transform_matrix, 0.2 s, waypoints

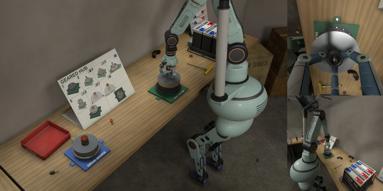R 256 213 121, 0 0 -100, 94 -33 1, 34, tips 0 -25 144, 22 12 145, -22 12 145. Base. Camera -687 1299 1133, 57 -53 -63, -69 -73 -1
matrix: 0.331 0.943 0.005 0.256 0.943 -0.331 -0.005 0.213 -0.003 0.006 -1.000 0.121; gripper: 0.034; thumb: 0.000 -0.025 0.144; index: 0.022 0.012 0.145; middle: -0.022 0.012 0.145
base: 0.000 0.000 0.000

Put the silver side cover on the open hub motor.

matrix: 0.331 0.944 0.006 0.256 0.944 -0.331 -0.005 0.212 -0.003 0.007 -1.000 0.113; gripper: 0.019; thumb: 0.000 0.000 0.131; index: -0.010 -0.007 0.124; middle: 0.009 -0.008 0.123
